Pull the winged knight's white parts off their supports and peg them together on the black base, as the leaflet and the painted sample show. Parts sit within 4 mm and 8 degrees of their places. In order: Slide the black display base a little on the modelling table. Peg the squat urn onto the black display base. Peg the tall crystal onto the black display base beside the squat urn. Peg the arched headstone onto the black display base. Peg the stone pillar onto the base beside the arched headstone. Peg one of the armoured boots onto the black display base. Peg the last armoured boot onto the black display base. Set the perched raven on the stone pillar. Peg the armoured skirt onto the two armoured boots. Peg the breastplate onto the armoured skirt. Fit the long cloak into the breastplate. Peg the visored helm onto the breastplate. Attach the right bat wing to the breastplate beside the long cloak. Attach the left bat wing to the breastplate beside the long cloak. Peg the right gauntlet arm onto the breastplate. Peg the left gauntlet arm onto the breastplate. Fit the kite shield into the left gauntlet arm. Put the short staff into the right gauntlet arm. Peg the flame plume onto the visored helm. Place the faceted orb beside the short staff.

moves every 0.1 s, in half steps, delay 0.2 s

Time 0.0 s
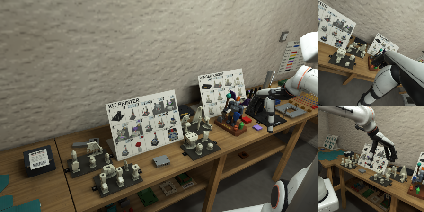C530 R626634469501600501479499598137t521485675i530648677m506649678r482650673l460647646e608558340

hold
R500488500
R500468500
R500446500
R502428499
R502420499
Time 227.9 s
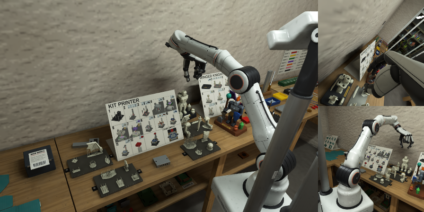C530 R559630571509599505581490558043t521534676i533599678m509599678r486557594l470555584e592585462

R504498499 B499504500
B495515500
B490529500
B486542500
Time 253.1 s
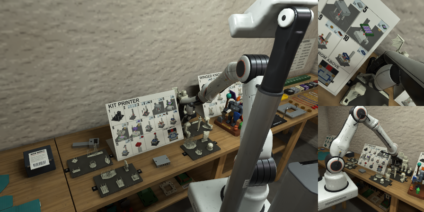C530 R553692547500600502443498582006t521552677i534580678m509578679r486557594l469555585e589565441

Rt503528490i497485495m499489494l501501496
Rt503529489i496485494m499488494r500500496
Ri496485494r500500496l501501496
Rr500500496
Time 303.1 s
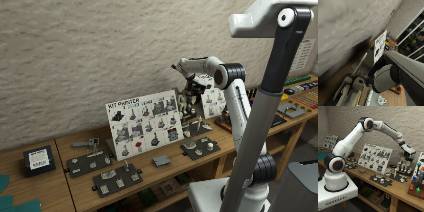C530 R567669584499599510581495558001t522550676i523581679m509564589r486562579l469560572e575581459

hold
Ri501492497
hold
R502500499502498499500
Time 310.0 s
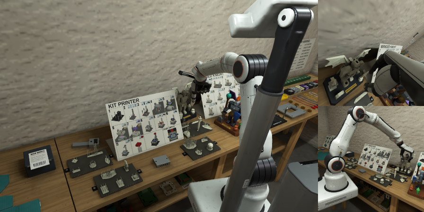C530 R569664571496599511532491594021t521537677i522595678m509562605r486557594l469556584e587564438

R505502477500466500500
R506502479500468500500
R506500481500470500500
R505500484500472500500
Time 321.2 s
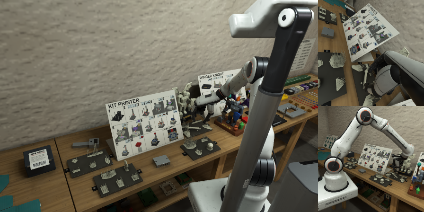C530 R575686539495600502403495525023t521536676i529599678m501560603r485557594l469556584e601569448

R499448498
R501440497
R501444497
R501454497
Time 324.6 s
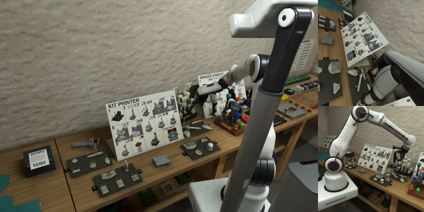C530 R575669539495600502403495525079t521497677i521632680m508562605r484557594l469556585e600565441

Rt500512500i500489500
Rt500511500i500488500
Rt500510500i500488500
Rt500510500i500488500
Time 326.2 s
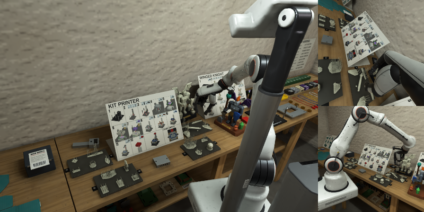C530 R575670539495600502403495525019t521538676i521594678m509562605r484557594l469556584e600565441

Rr501500500e498516494
Re498518494
Re497520492
Rr499500500e499524492
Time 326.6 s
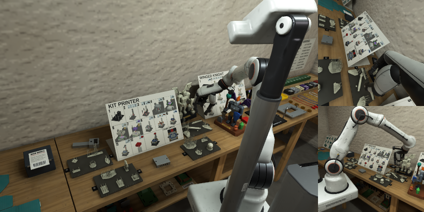C530 R575670539495600502403495525018t521538677i522594678m509562606r485557594l469556585e600569440

Rr499500500e499528492
Re499530492
Re499532492
Re499534492
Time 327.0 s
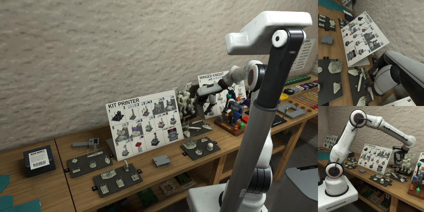C530 R575670539495600502403495525018t521538677i522594678m509562606r484557594l469556585e600574437

Re499536492
Re497538492
Re497538492
Re498538494
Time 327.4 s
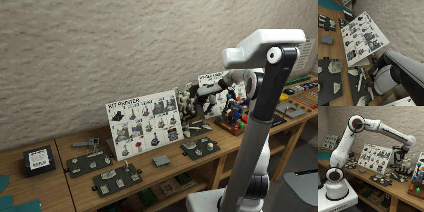C530 R575670539495600503403495525018t521538677i522594678m509562606r484557594l469556585e600582435

Re498540494
Re499540496
Re499540496
Re499540498
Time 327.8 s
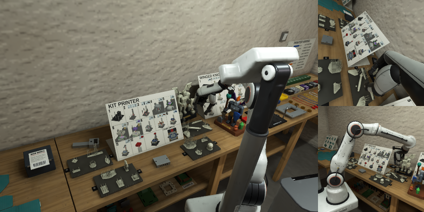C530 R575670539495600502403495525018t521539677i522594678m509562606r484557594l469556585e600590433

R500498500e499542498
Re499542498
Re499542498
Re500542500
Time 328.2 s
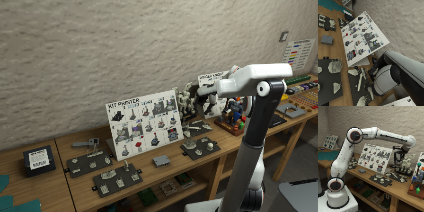C530 R575670539495600503403495525018t521539677i522594678m509562606r484557594l469556585e599599432

Re500542500
Re501542502
R501500497e501542502
Re499540503
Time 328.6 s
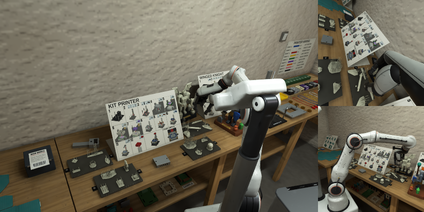C530 R575670539495600503403495525018t521539677i522594678m509562606r484557594l469556585e599608432

Re499534504
R501500497499498498500e499528504
R499500498e499524504
R499500498500500500500e501520502
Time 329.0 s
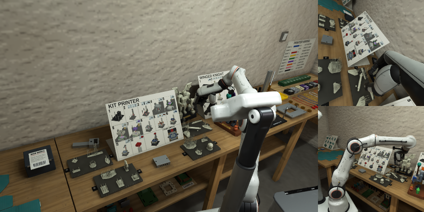C530 R575670539496600502403495525018t521539677i522594678m509562606r484557594l469556585e599616432

Re501516502
hold
hold
Re501506502
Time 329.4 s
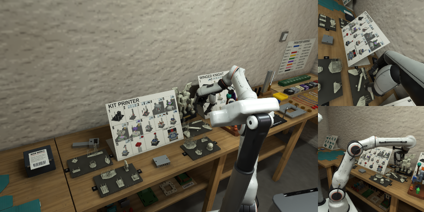C530 R575670539496600502403495525018t521539677i522594678m509562606r484557594l469556585e599619433

hold
hold
hold
hold
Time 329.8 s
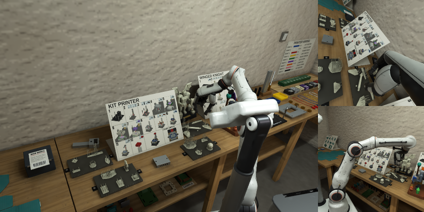C530 R575670539496600502403495525018t521539677i522594678m509562606r484557594l469556585e599620433

R496504501501514502500t500498500i500502500
R492510503501530504500
R492512501501536504500
R494514500501536504500
R496514499501538504500
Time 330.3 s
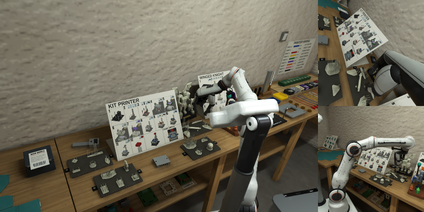C530 R574672540494600503409493541021t521537677i522596678m509562606r484557594l469556585e599617427

R496514499501538504500
R496512499501536504500i499500500
R494512500503536503500
R496512499503536503500
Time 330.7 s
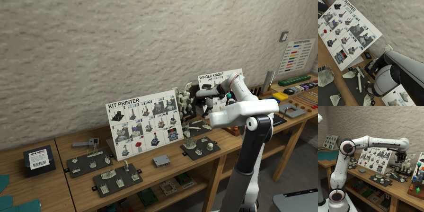C530 R572676541492600504424491565021t521537677i522596678m509562606r484557594l469556585e597615418

R496510499503538503500
R496512501501538504500
R494512500501536502500
R496514499501536502500
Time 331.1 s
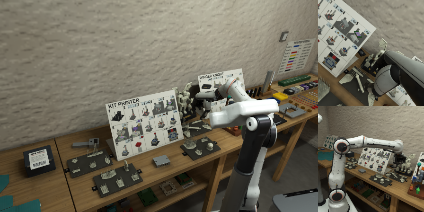C530 R571678541490599507442489581021t521537677i522596678m509562606r484557594l469556585e596613409

R496512499503536501500
R496514499503536501500
R494514500501536504500
R494516500501536504500
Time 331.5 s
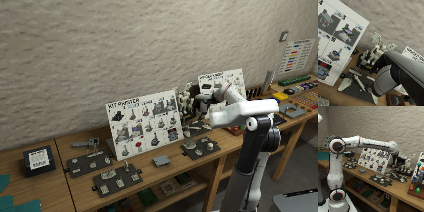C530 R570681542490599510466488593021t521537677i522596678m509562606r484557594l469556585e595613403

R494516502501536502500
R494518500501530502500
R494518502503520501500
R497514499502510499500
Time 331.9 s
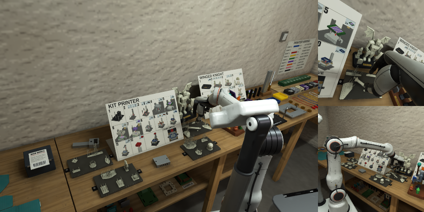C530 R569685542490599513495487599021t521537677i522596678m509562606r484557594l469556585e595613400

R500504500
hold
hold
hold
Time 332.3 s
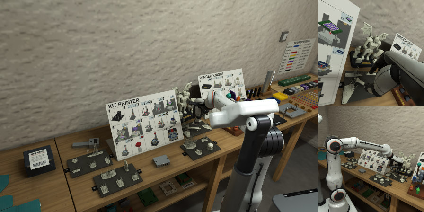C530 R568687543490599514499486599021t521537677i522596678m509562606r484557594l469556585e595613400

hold
R501500497
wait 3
R500518500498502501500
R500536500496502499500
R500552500496500499500
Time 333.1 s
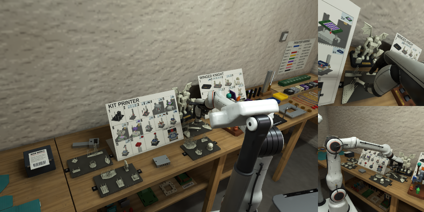C530 R568687542490599514499486599021t521537677i522596678m509562606r484557594l469556585e595613400

R500552500496500499500
R500546500496500499500
R500534500
R500518500
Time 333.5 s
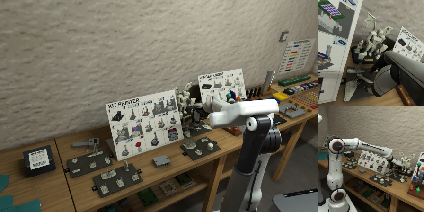C530 R568700543491599510500490600021t521537677i522596678m509562606r484557594l469556585e594613405

Rt500504500i500497500
Rt500505500i500495500m499500500
Rt500505500i500495500
Rt500506500i500495500
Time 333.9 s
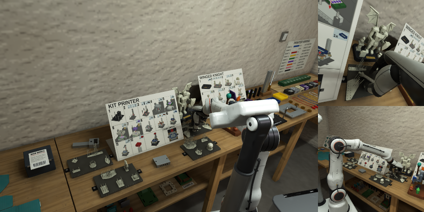C530 R568701542491599509500491600020t521537677i522595678m509561606r484557594l469556585e594613405

Rt500506500i501495500
Rt500506500i501494500
Rt500507500i501494500
Rt500507500i501494500
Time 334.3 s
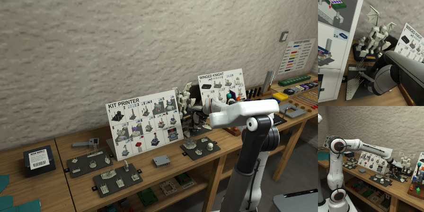C530 R568701542491599509500491600011t521542677i523588678m508561606r484557594l469556585e594613405

Rt500507499i501494500
Rt500508499i501494500
Rt499507499i500494500
Rt499503500i499499500r501500500
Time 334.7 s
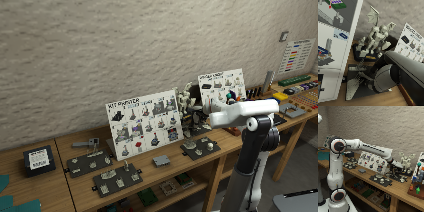C530 R568701542491599509500491600001t522549677i524580679m508561606r484557594l469556585e594613405

R502508499t500504498i500495498m500500499r501500499l501500499
Rt500508497i501492496m501500496r501501496l501500497
Rt500510497i501489496m501499495r500500496l501501496
Rm501500495r500500496l501501496
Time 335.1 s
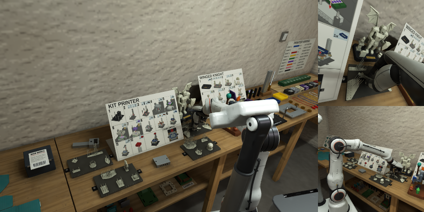C530 R568701542491599509500491600000t522550677i524579679m508562605r485557594l469556584e594613405

Ri501491497m500500495r501500496l501501496
Rt500510497m500500495r501501496
Rm500500496r500501496l501501497
Rm500500496r500501496l500501497
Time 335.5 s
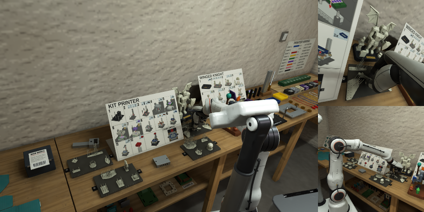C530 R568701542491599509500491600000t522550677i523578678m509562598r486557587l470557578e594613405

R502502499m500500496r500501496l500501497
R502498499m500500496r500501496l500501497
R502494499m500501496l500501497
R502488499r499502498l500501498
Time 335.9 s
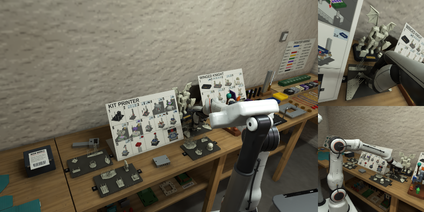C530 R568701542491599509500491600000t522550676i523578678m509562593r486558583l469558575e594613405

R500480500m500502498r499502498
R500480500
R502482499
R502486499
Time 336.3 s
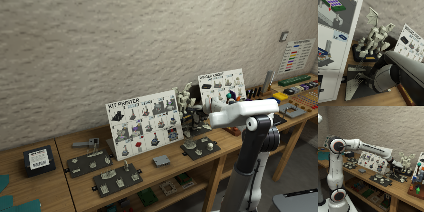C530 R568698543491599510500490600000t521550676i523578678m509564590r486560580l469559572e595613404

hold
hold
hold
R506498498
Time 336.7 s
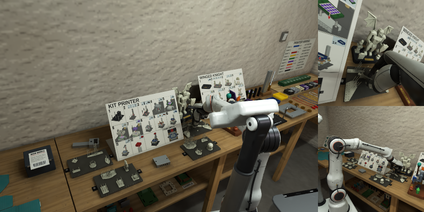C530 R568696543491599510500490600000t521550676i523578678m509564590r486560580l469559572e595613404

R513498495
R521498493
R528500490500498500500
R536500488500488500500
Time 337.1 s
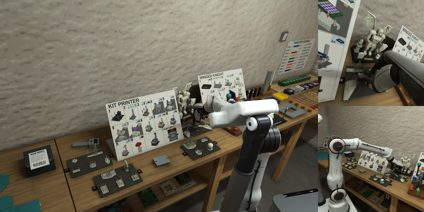C530 R571696542491599510499490600000t521550676i523578678m509564590r486560580l469559572e595613403

R540500488500476500500
R542498488500470500500
R544498485498468501500
R539498485500470500500
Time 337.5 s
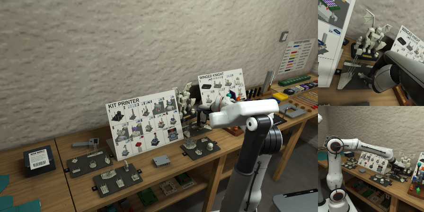C530 R579696540491599508485490598000t521550676i523578678m509564590r486560580l469559572e595613402

R533498487500474500500
R529498486500478500500
R527500487500480500500
R532502483498474501500
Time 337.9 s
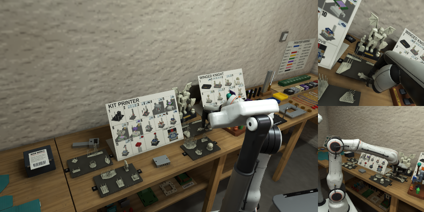C530 R586696536489599506466490593000t521550676i523578678m509564590r486560580l469559572e596613403

R538502476498468501500
R536500475500470500500
R528500476500474500500
R522502478497478499500
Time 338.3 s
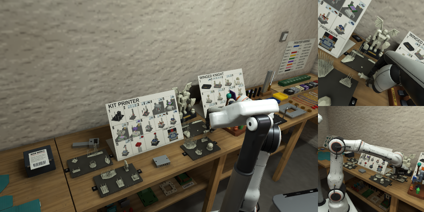C530 R593697532489599505447490584000t521550676i523578678m509564590r486560580l469559572e598613406

R520504478497480499500
R523504473498474501500
R528504465498468501500
R531506462498466501500
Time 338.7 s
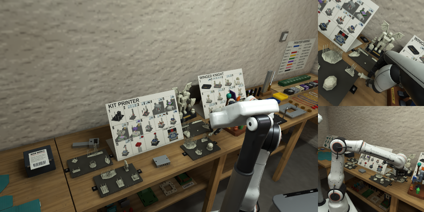C530 R599697526488599502431490572000t521550676i523578678m509564590r486560580l469559572e599613409

R529506463497468499500
R525506468496472499500
R521508474496476499500
R513510483497484499500
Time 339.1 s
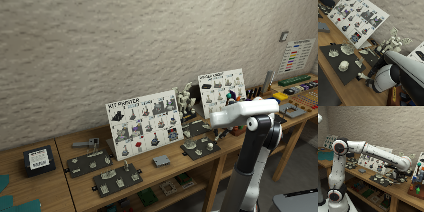C530 R604699519488599500418491556000t521550676i523578678m509564590r486560580l469559572e602614413

R506514492
R501516497
R499516498
R499514498498500501500
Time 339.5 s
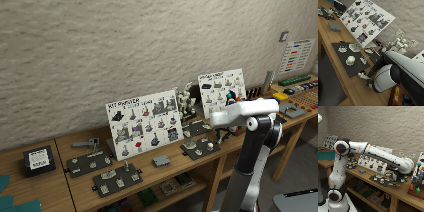C530 R606702517489599498414491550000t521550676i523578678m509564590r486560580l469559572e603615415

R500512500
hold
hold
R499500498
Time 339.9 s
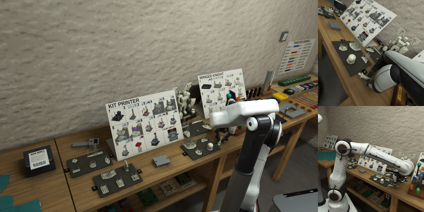C530 R606704517489599497414492550000t521550676i523578678m509564590r486560580l469559572e603615416

hold
R501500497
R505498496
R510496492
R519496487
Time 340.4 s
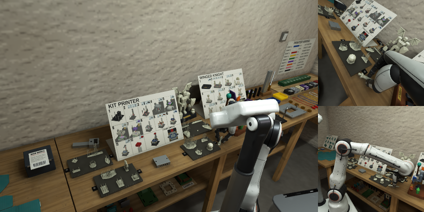C530 R606704517489599497414492550000t521551676i523578678m509564590r486560580l469559572e603615416

R526496485
R526498485
R521500487t500510497i502490497r500501499
R512502492
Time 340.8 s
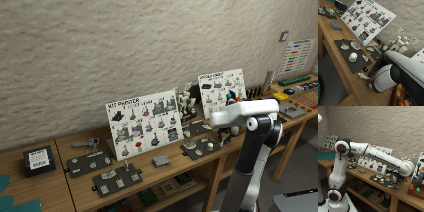C530 R611703514489599498414491550000t521551676i523578678m509564590r486560580l469559572e604615415

R505504496
hold
hold
Rt501506499i501494498
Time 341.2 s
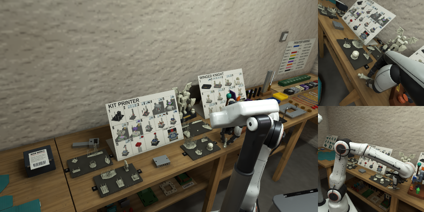C530 R613704513489599497414492550000t520551676i524578678m509564590r486561579l469559572e604615415

R501500497t500501500i500498500
Rt500499500i500501500
Rt500498500i500501500
Ri500502499
Rt500497500i500502500
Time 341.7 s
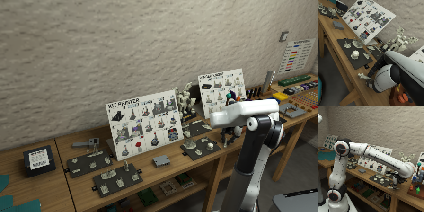C530 R613704513489599497414492550001t520550676i523580679m509564590r486561579l469559572e604615415

Rt501492500i499509499m500500503r500499502l500499502
Rt501484500i498514499m500498509r500495505l501496504
Rt501480500i498514500m500499506r500497508l500499506
Rt501482500m500497507r500499505l501499504
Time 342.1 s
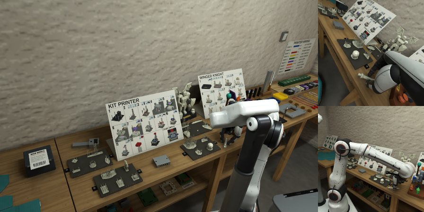C530 R613704513489599497414492550008t521546676i523586678m509564592r486560581l469559573e604615415

Rt501487500m500498506r500500503l500501505
Rr500500503
Rt500495501m500500503l500500502
Rt500497502m500501503r500500503l501500502
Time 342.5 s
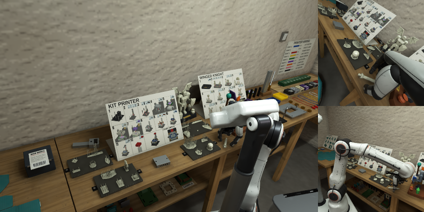C530 R613704513489599497414492550030t522528675i522598678m509560602r486557588l469557581e604615415

Rt500499502r500500503
Rt500500501m499501502r500500503l501500502
Rr500500503l500499501
Rt500501501l500499501
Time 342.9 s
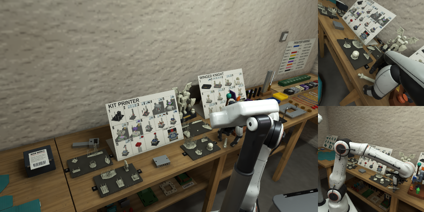C530 R613704513489599497414492550029t522529677i522598678m509561605r486557593l470557583e604615415

hold
Rt499502500l501499501
Rt499503500
hold
Rt499504500
Rt499504499
Rt499505499
R498498501
R498478501t499503499
R498458501500502500500
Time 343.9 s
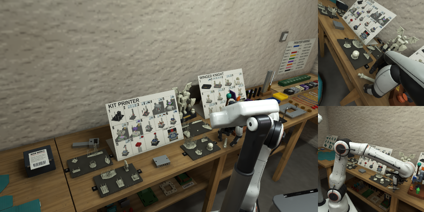C530 R613704512490599497414493550025t521533677i522598678m509561605r486557594l470555584e604615415

R500452500493508498500t500501500
R498458501484514497500
R499468504477520495500
R498476505474522492500
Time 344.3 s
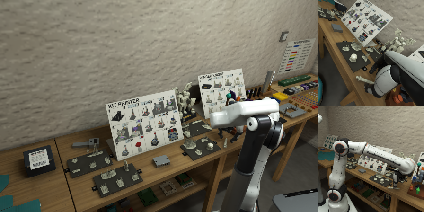C530 R613695513490599492417496556022t521536676i522598678m509561605r486557594l470555584e603614413

R499480504474522492500
R499480504474524492500
R499482504472524493500
R500484506472524493500
